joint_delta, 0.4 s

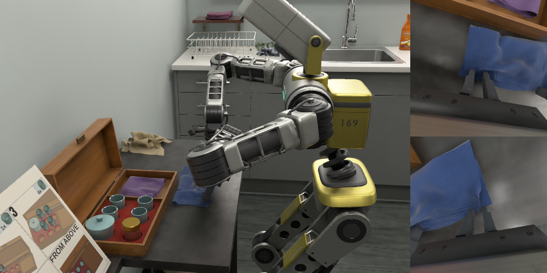R joints 93 25 -111 118 -97 71 -78, 331 -59 794, 0 0 -100, -14 -99 0, 19. L joints 80 39 -104 135 50 -85 102, 337 110 797, 34 0 -94, 1 -100 0, 19. Torso joints 336. Base. Camera 178 1212 1452, 13 -91 -38, -99 -13 -3

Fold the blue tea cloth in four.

R501514497508499498494508 L500517497506495506492509 B500500500
